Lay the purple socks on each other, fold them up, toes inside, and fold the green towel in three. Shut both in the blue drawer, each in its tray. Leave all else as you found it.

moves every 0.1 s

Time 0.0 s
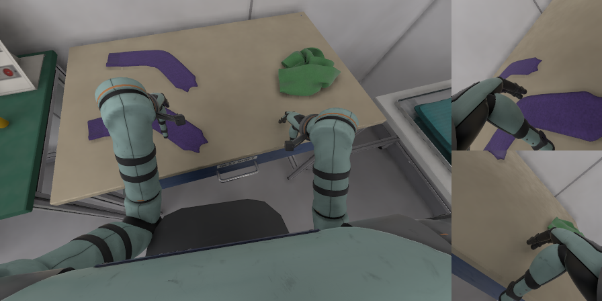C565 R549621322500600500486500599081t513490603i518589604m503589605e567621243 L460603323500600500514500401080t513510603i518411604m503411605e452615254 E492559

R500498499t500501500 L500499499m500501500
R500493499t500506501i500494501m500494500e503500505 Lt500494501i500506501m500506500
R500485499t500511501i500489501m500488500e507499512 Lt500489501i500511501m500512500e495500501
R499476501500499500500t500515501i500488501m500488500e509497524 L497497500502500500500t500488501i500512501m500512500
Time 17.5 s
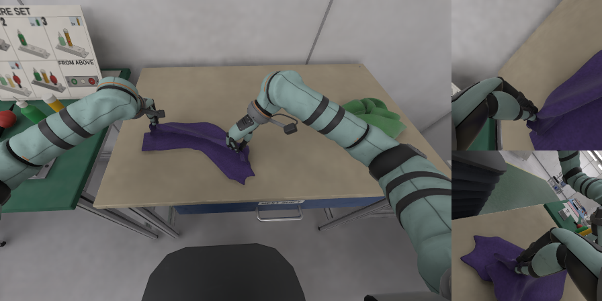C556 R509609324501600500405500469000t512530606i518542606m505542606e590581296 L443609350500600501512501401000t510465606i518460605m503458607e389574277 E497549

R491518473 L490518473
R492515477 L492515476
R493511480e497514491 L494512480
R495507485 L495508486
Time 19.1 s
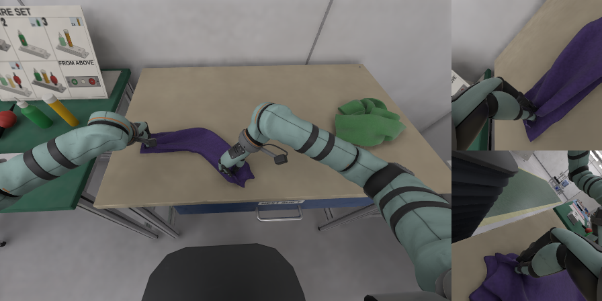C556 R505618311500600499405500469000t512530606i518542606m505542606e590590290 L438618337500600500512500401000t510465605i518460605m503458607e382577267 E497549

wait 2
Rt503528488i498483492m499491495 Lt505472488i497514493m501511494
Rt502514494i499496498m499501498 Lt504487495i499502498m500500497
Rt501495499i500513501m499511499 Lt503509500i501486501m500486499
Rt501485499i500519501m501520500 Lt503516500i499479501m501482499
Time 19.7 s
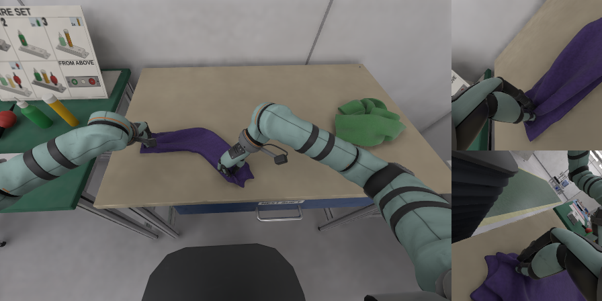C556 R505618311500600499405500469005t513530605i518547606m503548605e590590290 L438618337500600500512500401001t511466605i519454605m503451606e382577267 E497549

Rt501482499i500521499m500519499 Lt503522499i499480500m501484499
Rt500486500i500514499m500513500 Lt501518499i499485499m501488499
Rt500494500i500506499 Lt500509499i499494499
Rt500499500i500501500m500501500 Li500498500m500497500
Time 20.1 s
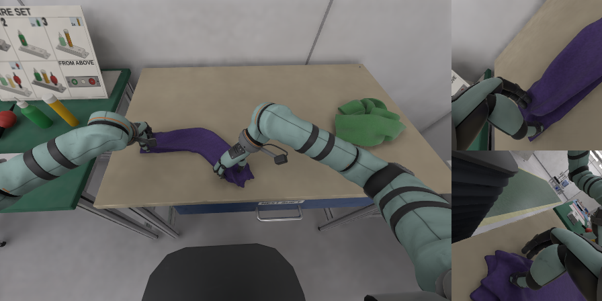C556 R505618311500600499405500469037t513514605i518564605m503564605e590590290 L438618337500600500512500401036t513485604i518436605m504437605e382577267 E497549

hold
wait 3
R500498499
R501495499 L500495499
R502491499 L498490500500501500500
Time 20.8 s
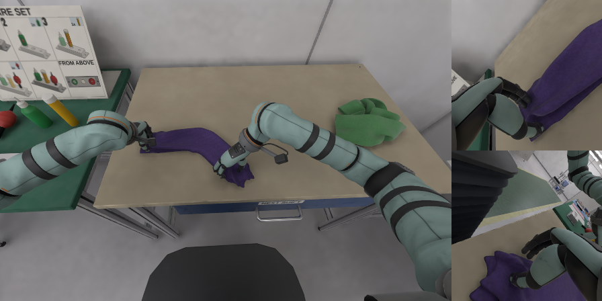C556 R505617311500600499405500469036t513515604i518564606m503564605e590589291 L438617337500600500512500401036t513485604i518436605m503436605e382577267 E497549

R504485499500502500500 L497484500500502500500
R504482499500505500500 L495482500501505500500
R504486499500509500500 L493484501501510500500
R503492501500512500500 L493489500501514499500
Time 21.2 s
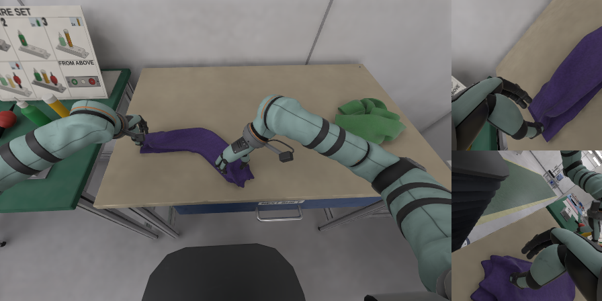C556 R506611311501600499402500479036t513515604i518564606m503564605e592586292 L435611338500600501501501400036t513485604i518436605m503436605e379572265 E497549

R502495502500515500500 L492493500501517499500
R502497502500516500500 L492495500501518499500
R502498502500516500500e504505494 L492495500501518498500
R502498502501516500500 L492495500501518498500
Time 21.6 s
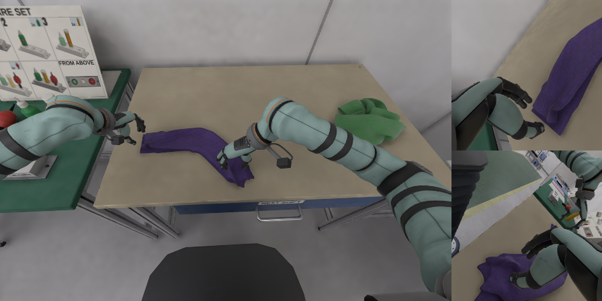C556 R507611313500600499400500503036t513515604i518564606m503564605e595586290 L432609338503600502474503404036t513485604i518436605m503436605e375568260 E497549

R503498502501516500500 L493494500502518499500
R503498502500515500500 L492495500502518499500
R502497502500515500500 L492495500502518499500
R502497502500516500500 L493495500501518499500
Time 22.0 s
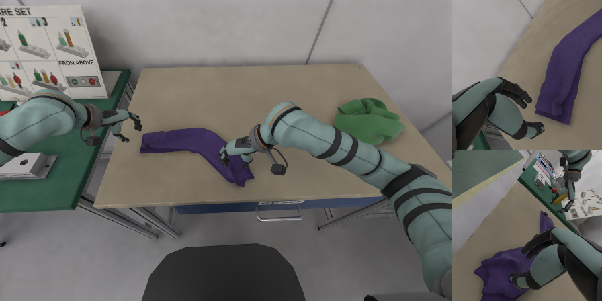C556 R508610314501600499404501527036t513515604i518564606m503564605e597587288 L428607339505600503449506414036t513485604i518436605m503436605e372564257 E497549

R502498503501516500500 L492495500501518499500
R502498502501516500500 L492494500502518499500
R502498502500516501500 L493494500502518499500
R503498502500516501500 L493495500501518499500
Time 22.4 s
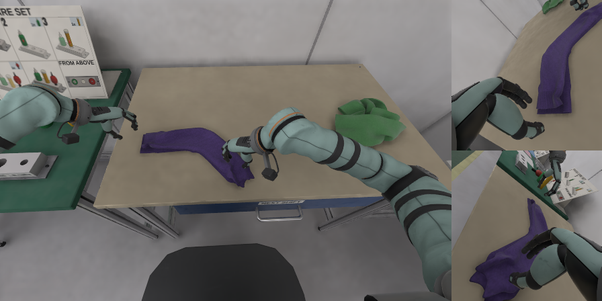C556 R508610316500600500413500550036t513515604i518564606m503564605e597587288 L425606339508600504428509432036t513485604i518436605m503436605e372564257 E497549

R503498502500516500500e496505500 L492495500501518499500
R502497502500515500500 L493495500501518499500
R502497502501516500500 L493495500502518499500
R503498502501516499500 L493495500502518499500
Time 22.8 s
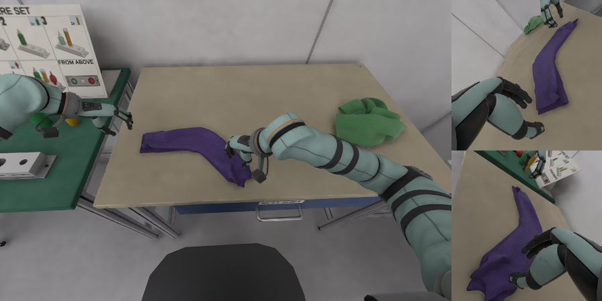C556 R509609317500600500428500570036t513515604i518564606m503564605e596588287 L421604340511599504412512454036t513485604i518436605m503436605e374566259 E497549

R503498502500516499500 L493495500501518500500
R502498502500515500500 L493494500501517500500
R502497502501515500500 L493495500501517499500
R502497502501514500500 L494495500501515499500
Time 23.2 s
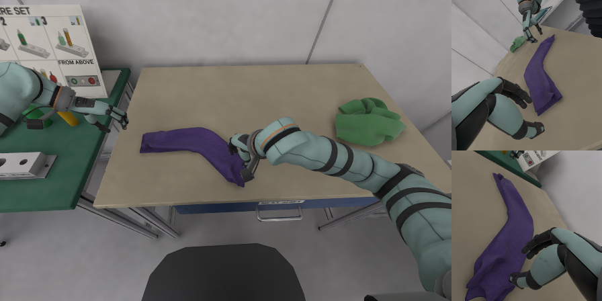C556 R510608318500600500446500584036t513515604i518564606m503564605e593589289 L418602340514599502403514479036t513485604i518436605m503436605e377566265 E497549

R502498501500510500500 L496496500501511500500
R501499499500506500500 L498497499501507500500
R501498499
R501498499 L501498499500501500500
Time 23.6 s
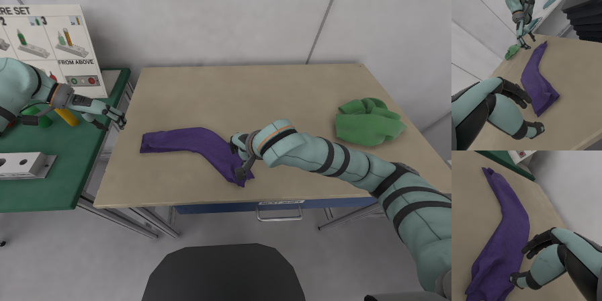C556 R510608318500600500453500588036t513515604i518564606m503564605e592589290 L417601340514599502402515488036t513485604i518436605m503436605e378566267 E497549

R501499499500500500500
R501499499
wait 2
R502498499 L501498499500500501500
L502498499
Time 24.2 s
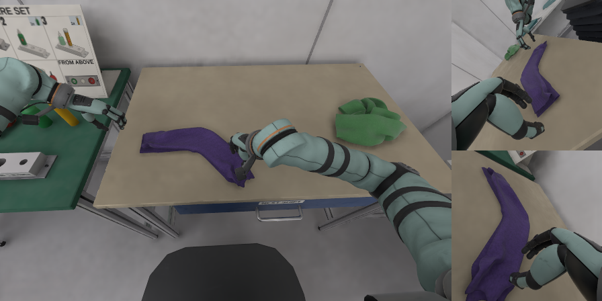C556 R510608318500600500453500588036t513515604i518564606m503564605e592589290 L417602340514599502402514488036t513485604i518436605m503436605e379566268 E497549

hold
hold
hold
R500502496
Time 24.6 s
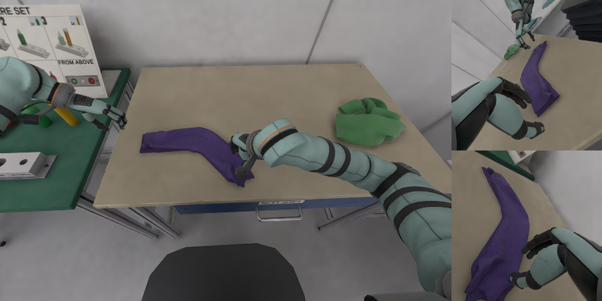C556 R511608318500600500453500588036t513515604i518564606m503564605e592589290 L417601340514599502402514488036t513485604i518436605m503436605e379566268 E497549

R499507494
R499513493500501500500
R500516494
R500516496
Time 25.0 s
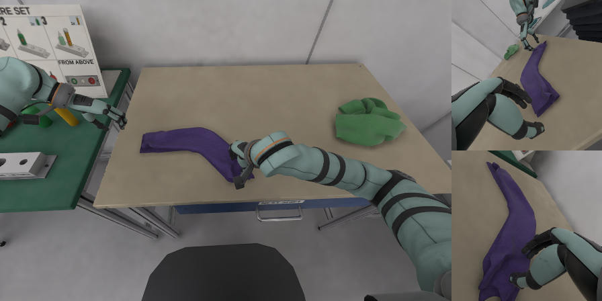C556 R510615316500600500454500589036t513515604i518564606m503564605e592592287 L417601340514599502402514488036t513485604i518436605m503436605e379566268 E497549

R500515498
R501512499
R501507500
hold
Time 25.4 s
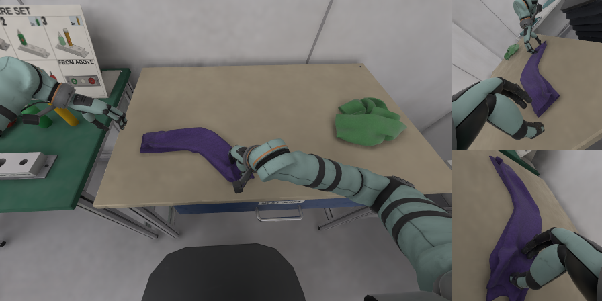C556 R510619316500600500454500589036t513515604i518563605m503563605e592595284 L417601340514599502402514488036t513485604i518436605m503436605e379566268 E497549

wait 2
Rt500503500i500497500m500498501
Rt500505500i500494500m500496500
Rm500495500
Rt500505500i500494500m500495500
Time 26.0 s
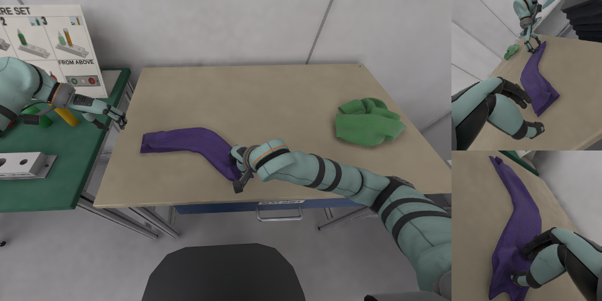C556 R510619316500600500454500589029t513518604i518560606m503560605e592595284 L417602340514599502402514488036t513485604i518436605m503436605e379566268 E497549

Rt500504500i500494500m500495500
Rt500504500i500494500m500495500
Rt500504500i500494500m500495500
Rt500505500i500493500m500495500
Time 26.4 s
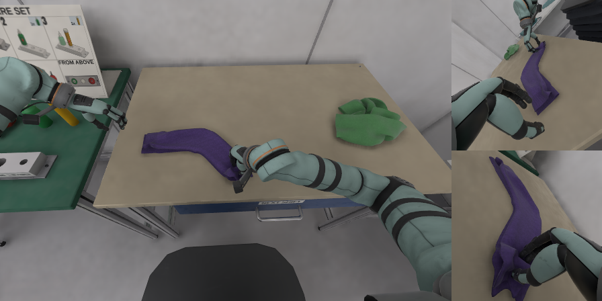C556 R510619316500600500454500589020t513522605i518554606m503554605e592595284 L417602340514599502402514488036t513485604i518436605m503436605e379566268 E497549

Ri500493500m500495500
Rt500505500i500493499m500495500
Rt499505500i500493499m500495500
Rt499506500i500493499m500495500
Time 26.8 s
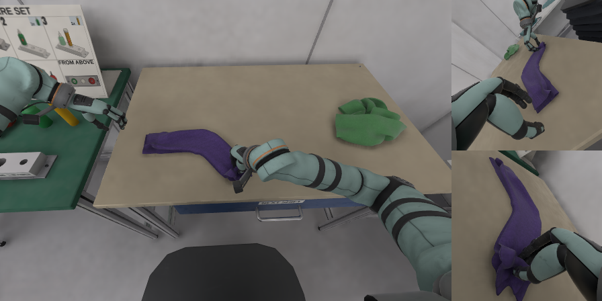C556 R510619316500600500454500589010t513526605i518547606m503549605e592595284 L417602340514599502402514488036t513485604i518436605m503436605e379566268 E497549

Rt500506500m500495500
Rt500507499i500494499m500495500
Rt500505499i500494499m500494500
R500500499t500503499i500494498m500494499
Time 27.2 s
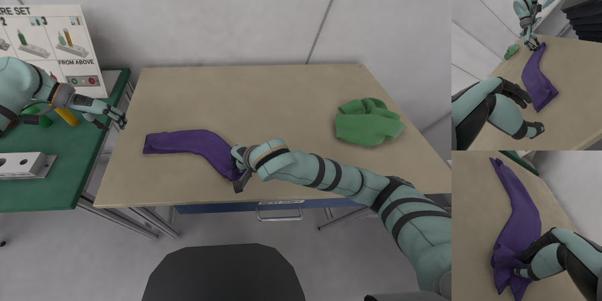C556 R510619316500600500454500589004t513527606i518543606m503545606e592595284 L417601340514599502402514488036t513485604i518436605m503436605e379566268 E497549

R499497499500499500500m500495499
R496489501499498500500t500514496i499494498m500496498
R492479504499497500500t502524491i498489495m501495496
R485470507499495499500t503531487i497484492m501493495
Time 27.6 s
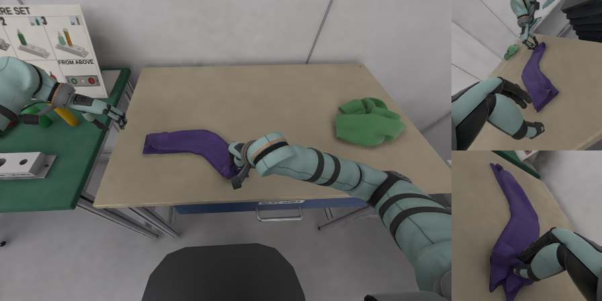C556 R508615317500600499451501587002t513528605i518542605m503542606e590593288 L417601340514599502402514488036t513485604i518436605m503436605e378566268 E497549

R478466510498492499500m501492495
R470467515497490498500
R464472518497488498500
R460481520497486498500e459486519
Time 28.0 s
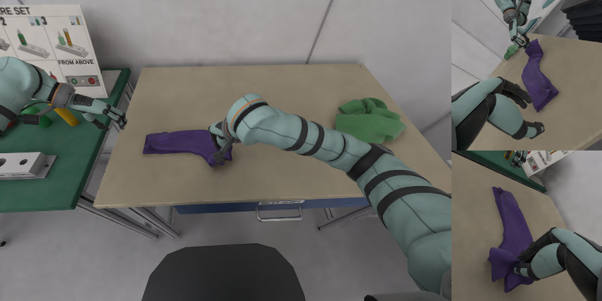C556 R495602324504600496439506579001t514529605i518542605m504543605e577582300 L417601340514599502402514488036t513485604i518436605m503436605e379566268 E497549

R457491520497485498500
R457503521498485498500 L501498499
R458513521498485498500
R461518519498486498500
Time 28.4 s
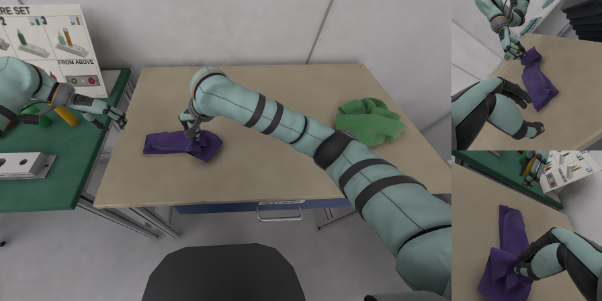C556 R476603333510599492423513563001t514529605i518542605m504543605e558579304 L417601340514599502402514488036t513485604i518436605m503436605e379566268 E497549

R465520517499488498500
R472520513500490499500
R480519510500492499500
R487515507501495500500
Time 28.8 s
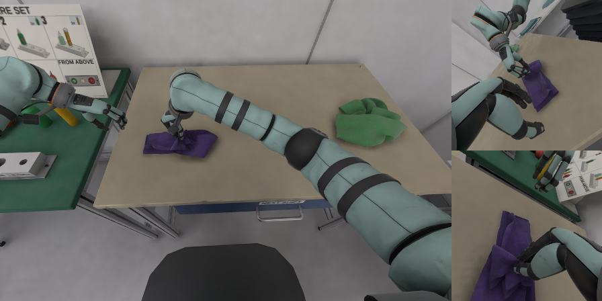C556 R463611339515598491415518550001t515529605i518542605m504542605e543577303 L417601340514599502402514488036t513485604i518436605m503436605e379566268 E497549

R492510504501497500500
R497505501
hold
hold
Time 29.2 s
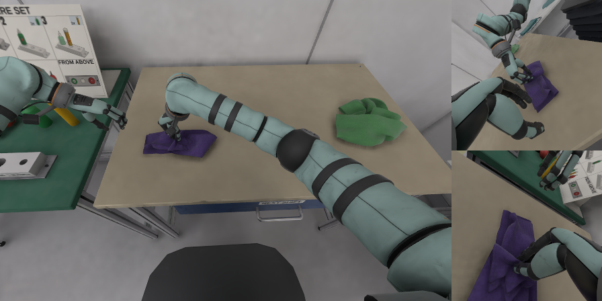C556 R460615341516598492414518547001t515529605i518542605m504542605e540577302 L417601340514599502402514488036t513485604i518436605m503436605e379566268 E497549

hold
Rt501525489i498486493m500495496
Rt499511495i499500498m500505499
Rt498494499i500515501m500512500
Rt498487499i500518500m500515500
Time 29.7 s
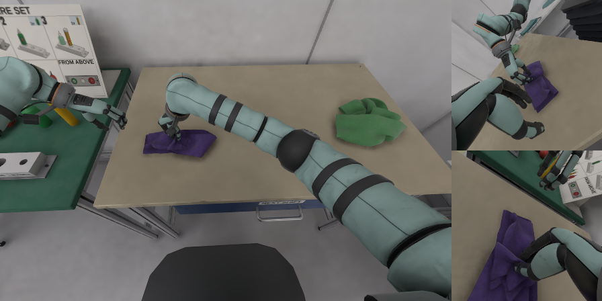C556 R461615341515598492414518547004t514530604i518546606m504547604e540577302 L417601340514599502402514488036t513485604i518436605m503436605e379566268 E497549

Rt499484500i500519499m500517500
Rt499489500i500510499m500511500
Rt500496501m500505501
hold
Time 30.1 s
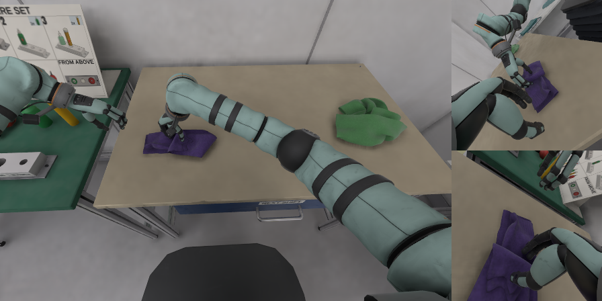C556 R461615341515598492414518547034t512516605i518563605m504563605e540577302 L417601340514599502402514488036t513485604i518436605m503436605e379566268 E497549

Rt500501500i500499500
hold
R501496499
R500493499
R502486499
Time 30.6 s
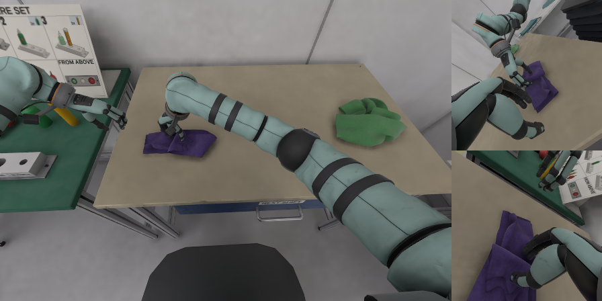C556 R460614341515598492414518547033t512517604i518562605m504562606e540576303 L417601340514599502402514488036t513485604i518436605m503436605e379566268 E497549

R507478500
R518473501
R531472502
R542474503
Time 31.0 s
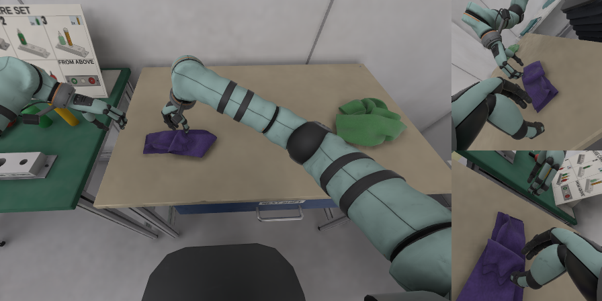C556 R468603342515599492414517548033t512517604i518562605m504562606e547574306 L417602340514599502402514488036t513485604i518436605m503436605e379566268 E497549

R549477503500501500500 L502499499
R552481502500503500500 L504500498
R553485501500506501500 L506500497
R555489500500508501500e545504493 L508501497
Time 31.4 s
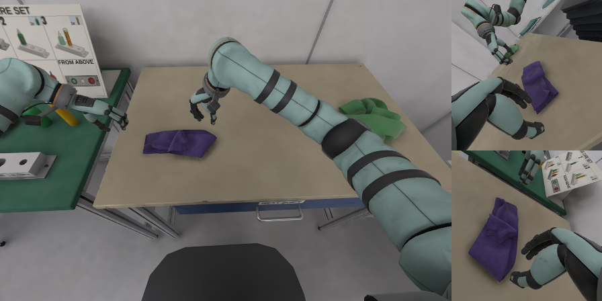C556 R489595343513599493416515552033t512517604i518562605m504562606e566573306 L418602340514599502402514488036t513485604i518436605m503436605e379566267 E497549

R556492499501510501500 L509502497
R556493498501511501500 L509502497
R556493498501511501500 L509502497
R556493498501510502500 L510502497
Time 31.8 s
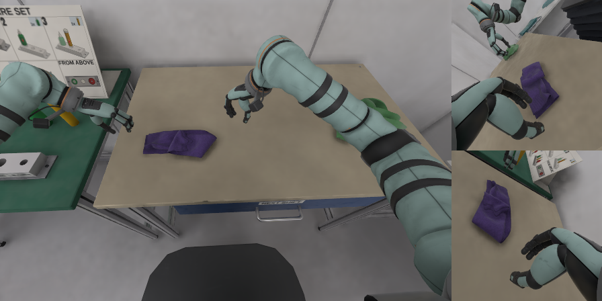C556 R513593343510599494425512565033t512517604i518562605m504562606e587574301 L422604339514599502402514488036t513485604i518436605m503436605e379568267 E497549

R556493498501510502500e542501477 L510502497
R556493498502511501500e539500475 L509502497
R555493498502511501500e537497473 L509502497
R555493498501511501500e535495472 L509502497
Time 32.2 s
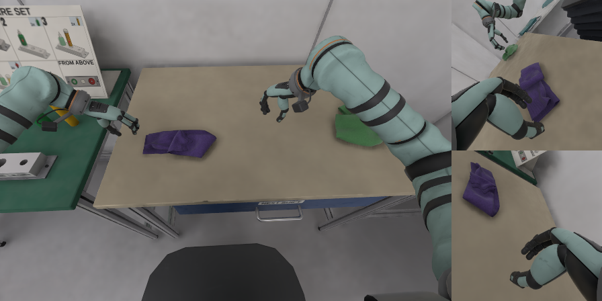C556 R537590343506600496435507576033t512517604i518562605m504562606e605574289 L425606338514599502402514488036t513485604i518436605m503436605e379569267 E497549

R556494498501511502500e533495470 L510502497
R556494499502511502500e531495468 L510502497
R555493499502511501500e527493468 L509502497
R554493498502510501500e523493469 L508502497
